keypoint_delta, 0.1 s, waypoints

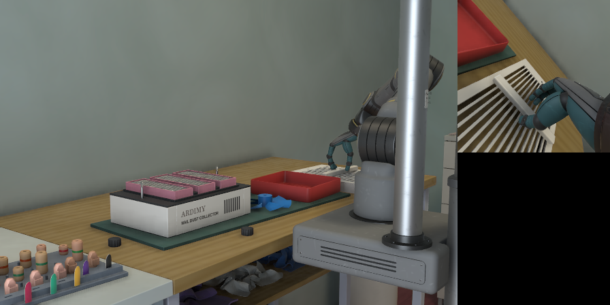R 331 334 1850, 0 100 0, -77 0 64, 35, tips 13 15 105, 17 63 106, 3 62 105. Base. Camera 385, 0 15 99, 100 1 0

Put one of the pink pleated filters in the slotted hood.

R461449460526501493472501510t499486500i500514500m500515501
